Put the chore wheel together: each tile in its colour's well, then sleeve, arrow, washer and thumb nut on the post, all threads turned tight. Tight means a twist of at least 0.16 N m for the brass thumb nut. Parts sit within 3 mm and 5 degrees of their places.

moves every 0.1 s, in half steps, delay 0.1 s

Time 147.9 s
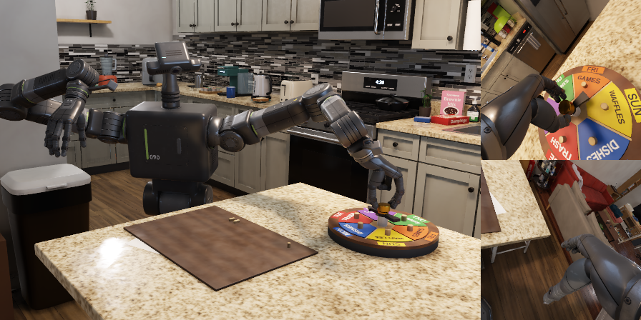C514 R386577583500600500479500402096t515488623i521606624m504606625r487607622l472604602e321553638 L595604546500600501403500475032t514477624i523431626m506430625r490460566l479462559e564547618

L497498499500424500500i500506500m500505500
L497496502498458501500t501500500i500502499m500501500
Lt500493499i499504499m500503499r500500499
L496496505t501486497i499506497m500506497r500500497l501499498
Lt501483496i499509497m499509496
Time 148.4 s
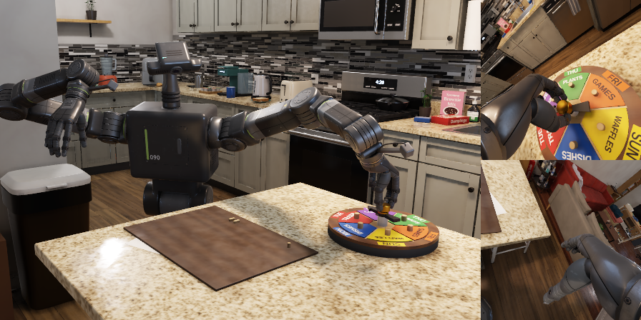C514 R386577583500600500479500402096t515488623i521606624m504606625r487607622l472604602e321553638 L595604545501600500431500428027t515476624i524434626m507433626r490460566l479461559e553549602

L497496504500504500500i498510497r500500497l501500497
L498494505500534500500r500500497l500500498
L498494505501576502500t500486496m500508497r500500497l500500498
L498494505501606502500r500500497l500500498
L498494505500616500500
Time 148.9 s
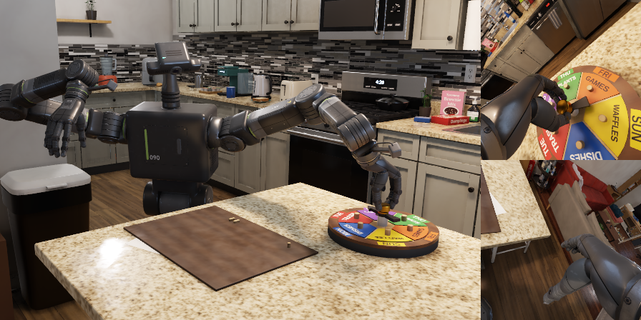C514 R386577583500600501479501402096t515488623i521606624m504606625r487607622l472604602e321553638 L595604545500600500417500445024t516474624i523435625m506434625r490460561l479461555e558547609

L498496505500614500500r500499497l501499498
L497496504500604500500e574604594
L497496502500594500500t498485496m500505498r500499498l500499498e561660564
L494496501499594498500e539706533
L494496501499596498500
